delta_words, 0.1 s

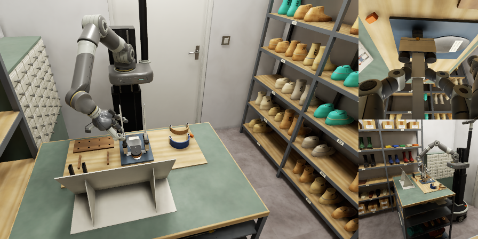R -260 704 920, 56 81 19, -28 -4 96, 20, tips 0 -23 175, 30 97 176, 0 20 177, -30 98 175. Base. Camera 858, 2 55 84, 100 -4 0

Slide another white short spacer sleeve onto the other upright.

R right 0 tipaway 0 close 15t500506498i500500500m500490497r500500500 B500500500
